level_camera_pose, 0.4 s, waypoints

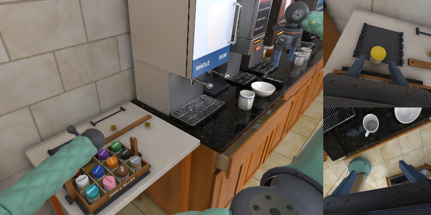R 559 388 1012, 0 100 0, 82 0 58, 110. L -354 654 698, -51 71 49, 70 1 71, 62. Base. Camera 717, -1 53 85, 100 2 0
R640597503500600500582500558110 L412664425449571549570501571062 B500500500

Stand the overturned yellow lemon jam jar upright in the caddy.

L406671430450571550570500571062
